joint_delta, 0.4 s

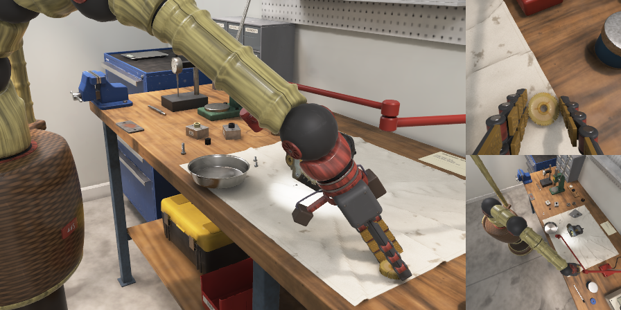R joints 14 45 32 46 37 33 -62, 915 -132 31, 53 20 -82, 35 -94 -1, 44. Torso joints 253. Camera 811 -800 464, -23 90 -37, 97 25 0

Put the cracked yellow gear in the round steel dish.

R501397553577528479467492
